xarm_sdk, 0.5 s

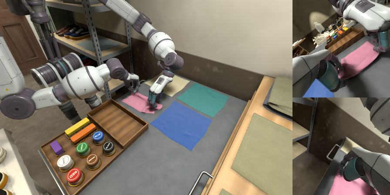R 340 183 37, 0 -1 -100, 21 98 -1, 0, tips 23 66 148, 30 81 153, 6 65 152. L 529 171 37, 2 -1 -100, 20 98 0, 30, tips 22 -36 153, 30 -88 154, 6 -86 155. Base. Camera 804 -412 606, -39 66 -64, 87 50 -2
right.set_servo_cartesian([339.6, 183.4, 37.5, -179.7, 0.0, 168.1])
right.set_gripper_position(0)
right.move_thumb(23.2, 66.0, 147.8)
right.move_index(30.0, 81.0, 152.9)
right.move_middle(5.9, 64.6, 151.5)
left.set_servo_cartesian([528.6, 170.6, 37.4, -179.8, 0.9, 168.3])
left.set_gripper_position(216)
left.move_thumb(22.1, -36.0, 153.0)
left.move_index(29.8, -87.7, 154.0)
left.move_middle(5.8, -85.6, 155.4)
base.move(0.0, 0.0, 0.0)

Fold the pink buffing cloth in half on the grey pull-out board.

right.set_servo_cartesian([339.3, 183.4, 37.8, -179.7, 0.0, 168.1])
right.move_thumb(23.4, 71.4, 145.2)
right.move_index(29.8, 74.8, 151.1)
right.move_middle(6.0, 63.4, 150.9)
left.set_servo_cartesian([532.9, 155.5, 64.1, -179.8, 0.9, 168.3])
left.set_gripper_position(321)
left.move_thumb(21.1, -25.2, 153.5)
left.move_index(29.7, -90.8, 154.1)
left.move_middle(5.9, -91.2, 154.9)
base.move(-0.1, 0.0, 0.0)
